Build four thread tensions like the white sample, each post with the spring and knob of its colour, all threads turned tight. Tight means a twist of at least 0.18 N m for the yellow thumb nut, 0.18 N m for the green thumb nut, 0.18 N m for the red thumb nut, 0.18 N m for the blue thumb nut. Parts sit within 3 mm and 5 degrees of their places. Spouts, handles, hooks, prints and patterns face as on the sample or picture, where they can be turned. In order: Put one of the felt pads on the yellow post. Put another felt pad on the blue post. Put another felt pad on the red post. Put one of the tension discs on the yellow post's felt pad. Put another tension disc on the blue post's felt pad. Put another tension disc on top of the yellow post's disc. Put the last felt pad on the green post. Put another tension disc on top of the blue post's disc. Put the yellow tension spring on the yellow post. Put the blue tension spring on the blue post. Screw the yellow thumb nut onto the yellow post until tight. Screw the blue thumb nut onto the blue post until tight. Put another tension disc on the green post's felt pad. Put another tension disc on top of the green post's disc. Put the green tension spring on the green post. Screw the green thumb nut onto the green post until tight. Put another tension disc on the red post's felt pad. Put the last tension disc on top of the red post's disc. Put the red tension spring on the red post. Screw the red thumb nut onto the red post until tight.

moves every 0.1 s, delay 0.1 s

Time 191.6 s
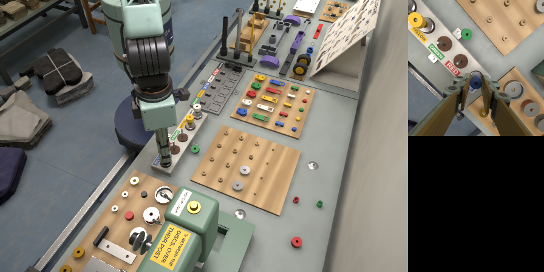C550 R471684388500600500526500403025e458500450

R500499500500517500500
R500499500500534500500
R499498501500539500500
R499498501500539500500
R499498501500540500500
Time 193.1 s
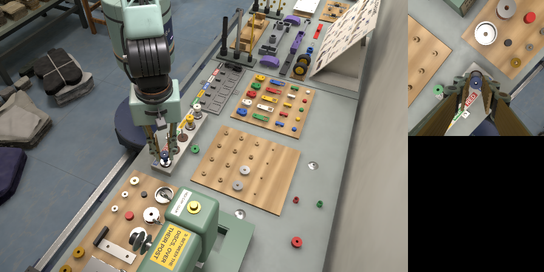C550 R471684387500600500401500490025e458500449

R500498501500513500500
R500498501501513500500
R500498501501513500500
R500498501500516500500
R500498501500526500500
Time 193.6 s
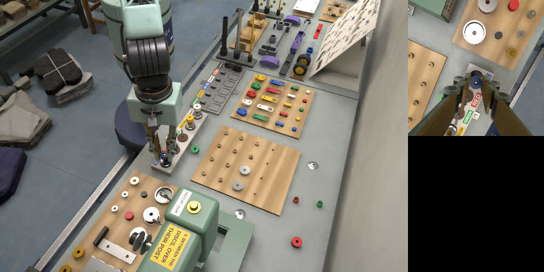C550 R471684387500600500401500515025e458500450

R500498501500536500500
R500498501500539500500
R500498501500539499500
R500498501500540499500
R500498501500540500500
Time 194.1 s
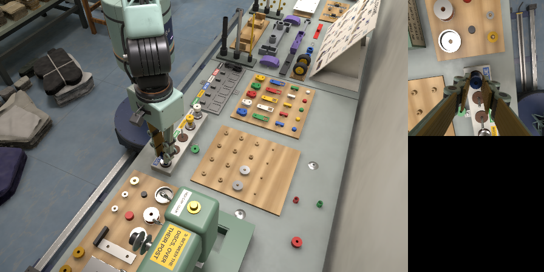C550 R471684387500600500435500576025e457500450

R500498501500540500500
R501498501500540500500
R500498501500539499500
R500498501500539500500
R500500500500489500500
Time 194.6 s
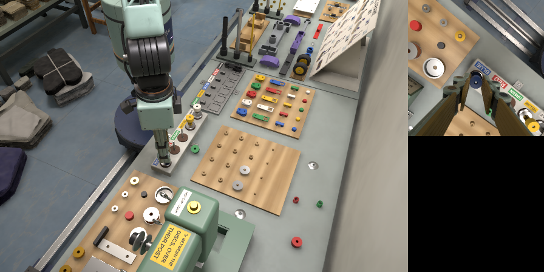C550 R471684387500600500496500600026e458500450

hold
hold
hold
hold
R500500500500506500500
